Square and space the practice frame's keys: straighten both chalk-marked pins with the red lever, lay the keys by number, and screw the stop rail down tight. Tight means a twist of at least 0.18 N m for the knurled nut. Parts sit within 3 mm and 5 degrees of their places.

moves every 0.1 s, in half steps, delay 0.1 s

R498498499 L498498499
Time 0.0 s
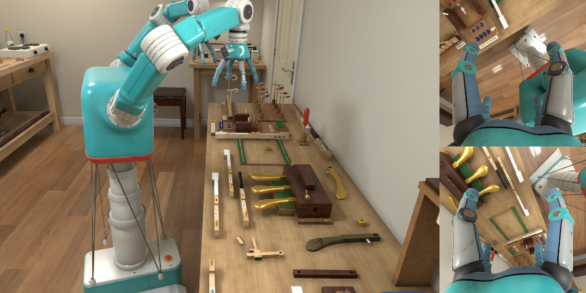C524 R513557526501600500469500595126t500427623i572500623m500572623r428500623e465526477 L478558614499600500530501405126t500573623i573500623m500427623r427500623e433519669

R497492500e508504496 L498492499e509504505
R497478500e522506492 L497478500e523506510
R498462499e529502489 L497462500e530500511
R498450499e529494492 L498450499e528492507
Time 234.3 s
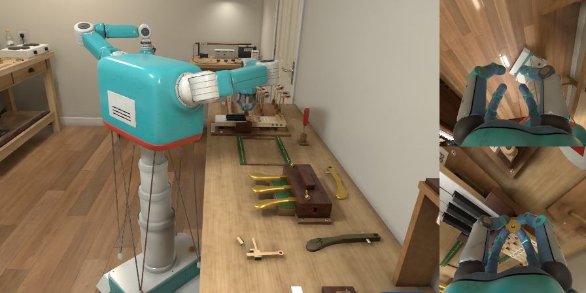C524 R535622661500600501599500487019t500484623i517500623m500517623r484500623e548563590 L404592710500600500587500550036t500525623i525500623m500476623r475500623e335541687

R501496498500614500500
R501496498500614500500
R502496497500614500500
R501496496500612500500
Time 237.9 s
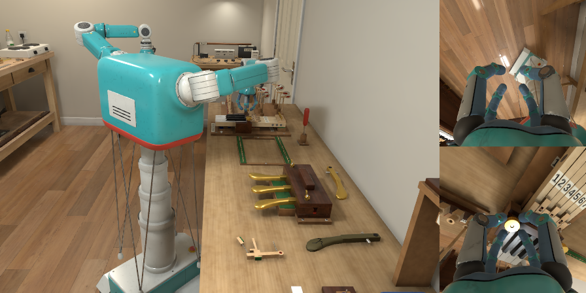C524 R536622661500600501490501401031t500478623i522500623m500523623r477500623e548561590 L404592710500600500587500550036t500525623i525500623m500476623r475500623e335541687

R498498499500384500500
R500498500500386500500
R501498498500386500500
R498498499500384500500
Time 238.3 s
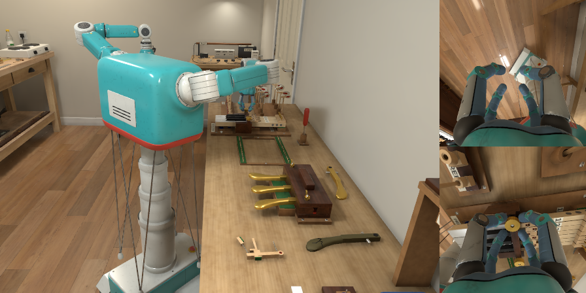C524 R536622661500600500570500428031t500478623i522500623m500523623r477500623e548562590 L404592710500600500587500550036t500525623i525500623m500476623r475500623e335541687

R498496499500384500500
R498496499500384500500
R498498499503384500500
R498498499503384500500
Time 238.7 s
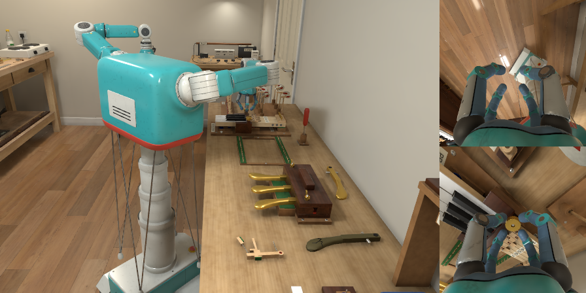C524 R536622661500600500600500508031t500478623i522500623m500523623r477500623e548563590 L404592710500600500587500550036t500525623i525500623m500476623r475500623e335541687

R500496500500384500500
R500498500498386499500
R498498499500386500500
R498498499500384500500
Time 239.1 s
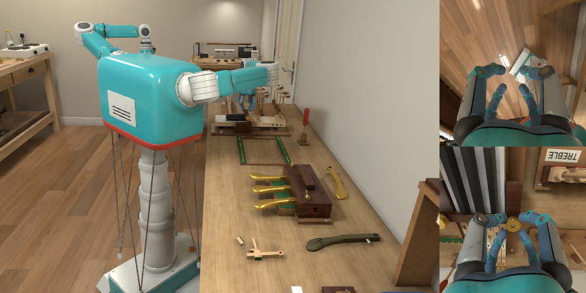C524 R536622661500600501548500588031t500478623i522500623m500523623r477500623e548564589 L404592710500600500587500550036t500525623i525500623m500476623r475500623e335541687

R498496499501392498500
R498496499500432500500
R500498497500476500500
R498498499
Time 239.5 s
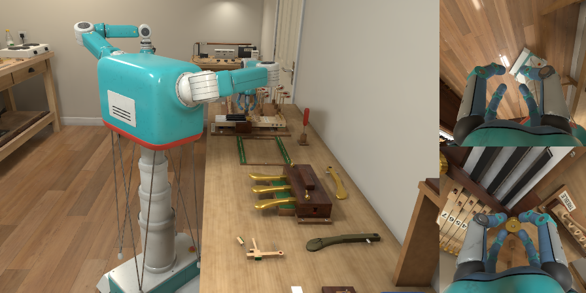C524 R536622661500600501498499600031t500478623i522500623m500523623r477500623e549565589 L404592710500600500587500550036t500525623i525500623m500476623r475500623e335541687

hold
Rt500504500i496500500m500495500r505500500
R498498499500504500500t500505500m500494500r506500500
R498498499500510500500t500505500i495500500m500494500r506500500
R498498499500522500500t500505500i495500500r506500500
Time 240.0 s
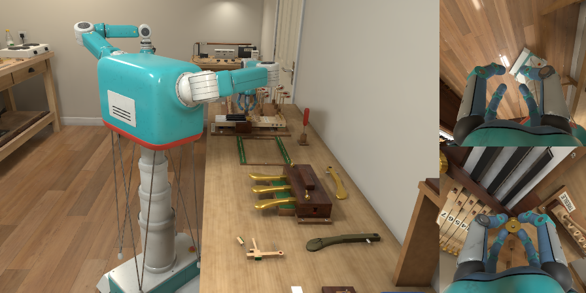C524 R536622661500600501499499600025t500481623i520500623m500520624r480500624e548565589 L404592710500600500587500550036t500525623i525500623m500476623r475500623e335541687

R500496497500536500500t500501500i497500500m500499499r501500499
R500498497500566500500t500506497i492500496m500489495r510500495
R500498500500596500500t500512494i483500491m500480490r518500490
R500496500500610500500t500513493i481500489m500478488r520500489
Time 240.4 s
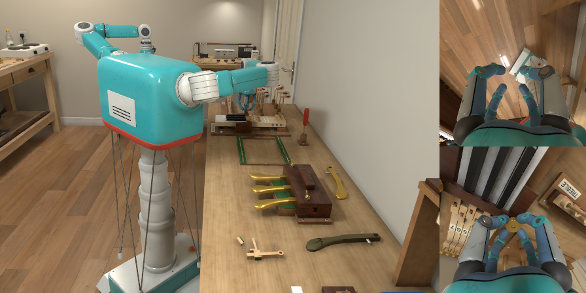C524 R536622661500600501530499595022t500484623i518500623m500519624r483500623e549564589 L404592710500600500587500550036t500525623i525500623m500476623r475500623e335541687

R500496500500612500500t500510494i485500492m500482491r516500492
R501496498500612500500m500483491e500492500
R501496498500612500500t500511494i484500491m500482490r516500491
R501496498500612500500t500513494i482500490m500480489r519500490
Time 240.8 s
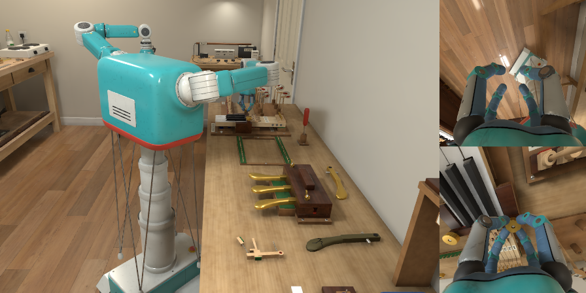C524 R535622661500600501595500532020t500484623i517500623m500517623r484500623e548563590 L404592710500600500587500550036t500525623i525500623m500476623r475500623e335541687

R501496498500612500500t500514493i480500489m500478488r521500489
R501496498500610500500t500515492i479500488m500477487r521500488
R501496498500610500500
R502496497500612500500
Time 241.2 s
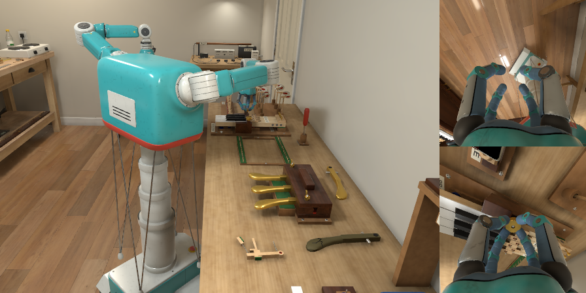C524 R535622661500600501587500451019t500484623i517500622m500517623r484500623e548563590 L404592710500600500587500550036t500525623i525500623m500476623r475500623e335541687

R501496496500612500500
R501496496500612500500
R501496496500612500500
R501496496500612500500
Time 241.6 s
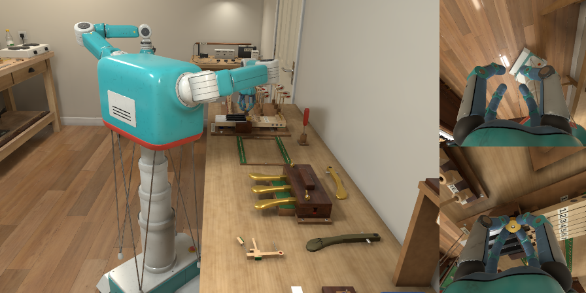C524 R535622662500600501531501405019t500484623i517500622m500517623r484500623e548562590 L404592711500600500587500550036t500525623i525500623m500476623r475500623e335541687

R501496496500612500500e500488500
R501496496499612502500
R501496496499612502500
R501496496498612499500
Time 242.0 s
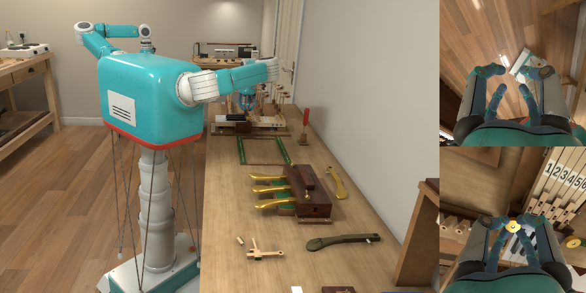C524 R536622662499600501440501420019t500484623i517500622m500517623r484500623e548560590 L404592711500600500587500550036t500525623i525500623m500476623r475500623e335541687

R499494494498612499500
R498496496500612500500
R500496497499612502500
R498494496499612502500
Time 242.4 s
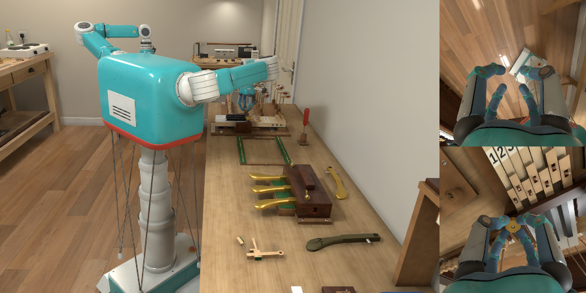C524 R536622662500600501402500482019t500484623i517500622m500517623r484500623e548559590 L404592711500600500587500550036t500525623i525500623m500476623r475500623e335541687

R500496497500604500500
R500496497500566500500
hold
hold
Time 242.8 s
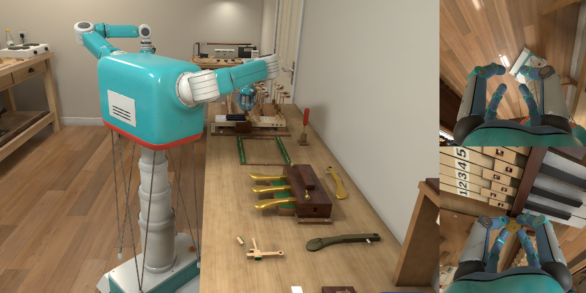C524 R536622661500600501412499548019t500485623i516500622m500518623r483500623e547558590 L404592710500600500587500550036t500525623i525500623m500476623r475500623e335541687

R500496497500502500500
hold
hold
R498496499500524500500
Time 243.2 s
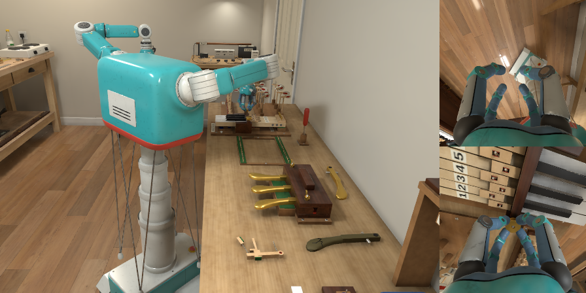C524 R536622661500600501413499550019t500485623i516500622m500517623r483500623e547558590 L404592711500600500587500550036t500525623i525500623m500476623r475500623e335541687

R498496499500544500500
R500496497500532500500
hold
hold
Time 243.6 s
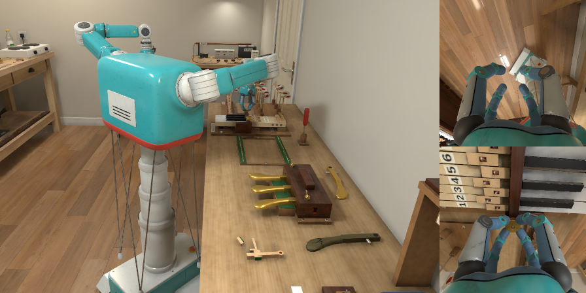C524 R536622661500600501425499566019t500484623i516500622m500517623r483500623e547557590 L404592710500600500587500550036t500525623i525500623m500476623r475500623e335541687

Rt500511494i484500492m500482491r517500491
R500494497t500504499i494500498m500494498r506500498
Rt500499500i501500500m500501500r499500500
Rt500498500i502500500m500502500r498500500
R498496499t500497499i503500499m500502499r498500499
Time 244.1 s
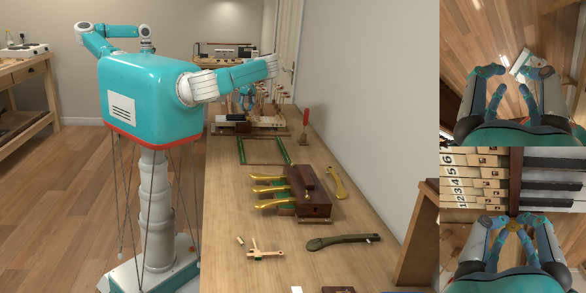C524 R536622661500600501426499567024t500483623i518500623m500520624r481500624e547557590 L404592710500600500587500550036t500525623i525500623m500476623r475500623e335541687

R498494499t500496499i504500499m500503499r497500499
R498482499t500489500i510500500m500510499r490500499
R498466499i509500501m500509500r491500500
R501450496t500493501i507500501m500506500
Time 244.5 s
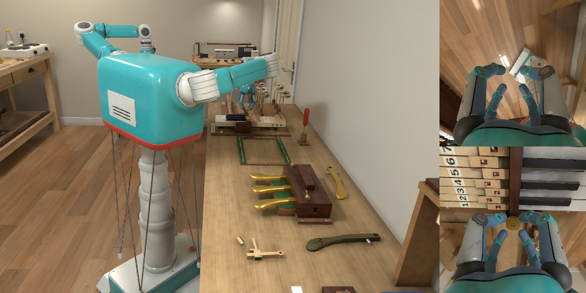C524 R536618661500600501426499567040t500473623i526500622m500527623r474500623e547555590 L404592710500600500587500550036t500525623i525500623m500476623r475500623e335541687

R504436488
R516428464
R528428438
R541442413500498500500
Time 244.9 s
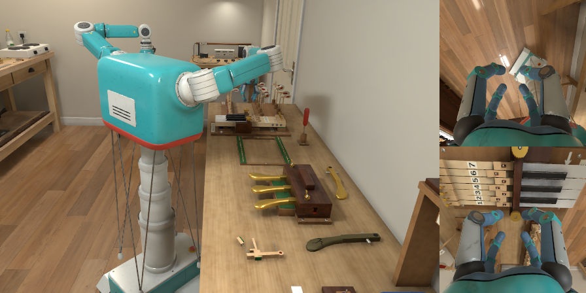C524 R538606656500600501426499567045t500471623i529500623m500529623r471500623e549549585 L404592711500600500587500550036t500525623i525500623m500476623r475500623e335541687

R547460395
R551472387499496502500e540476391
R551476387
R551478387497496500500
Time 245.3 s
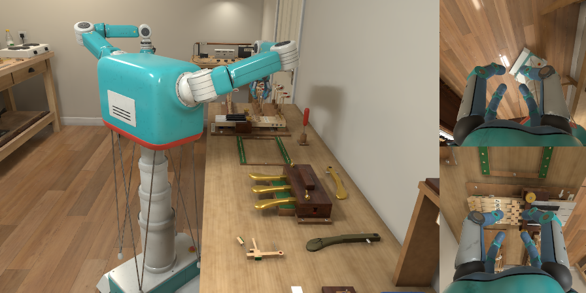C524 R549598633500600501424499565045t500471623i529500623m500529623r471500623e559542564 L404592710500600500587500550036t500525623i525500623m500476623r475500623e335541687

R552480386
R552480388500498500500
R549480393500498500500
R540482407
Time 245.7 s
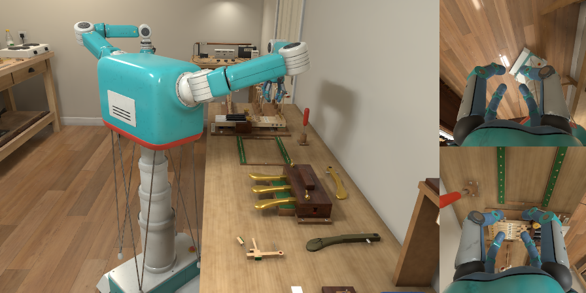C524 R561594608500600501423499564045t500471623i529500623m500529623r471500623e562540538 L404592710500600500587500550036t500525623i525500623m500476623r475500623e335541687

R535484423497498500500
R526488444
R517492462500498500500
R508494481
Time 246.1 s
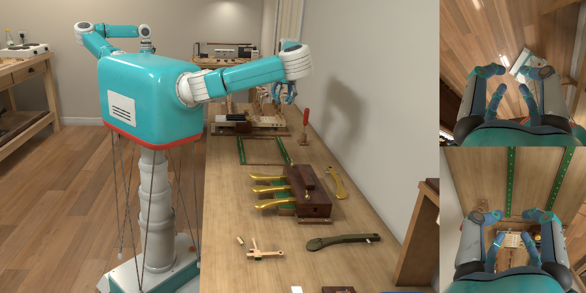C524 R568591592500600500422500563045t500471623i529500623m500529623r471500623e560541520 L404592710500600500587500550036t500525623i525500623m500476623r475500623e335541687

R502496494
hold
hold
hold
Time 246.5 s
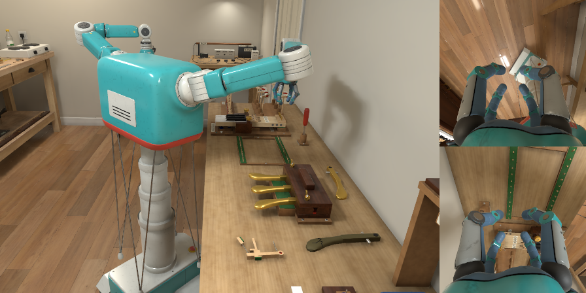C524 R568591591500600500422500562045t500471623i529500623m500529623r471500623e559541519 L404592710500600500587500550036t500525623i525500623m500476623r475500623e335541687

hold
hold
hold
hold
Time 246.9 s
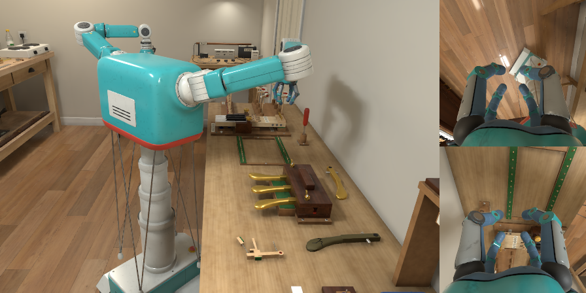C524 R568591591500600500422500562045t500471623i529500623m500529623r471500623e559541519 L404592710500600500587500550036t500525623i525500623m500476623r475500623e335541687

hold
hold
hold
hold
